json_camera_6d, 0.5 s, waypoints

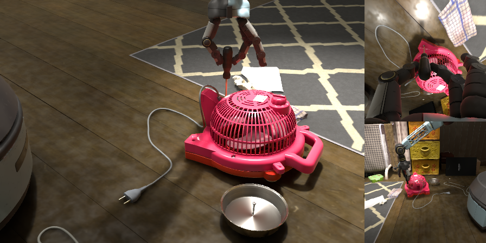R 130 -181 1206, 3 92 39, 100 0 -7, 19, tips 0 -24 175, 30 94 176, 0 18 177, -30 94 176. Camera 707, 1 -85 -53
{"arm": {"position": [0.130, -0.181, 1.206], "rotation": [0.063, -0.394, 0.917, 0.997, -0.005, -0.071], "gripper": 0.019, "thumb": [0.000, -0.024, 0.175], "index": [0.030, 0.094, 0.176], "middle": [0.000, 0.018, 0.177], "ring": [-0.030, 0.094, 0.176]}}

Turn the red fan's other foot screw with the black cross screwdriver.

{"arm": {"position": [0.130, -0.179, 1.202], "rotation": [0.845, -0.185, 0.501, 0.530, 0.409, -0.743], "gripper": 0.005, "thumb": [0.000, -0.010, 0.170], "index": [0.030, 0.094, 0.176], "middle": [0.000, -0.004, 0.168], "ring": [-0.030, 0.094, 0.176]}}
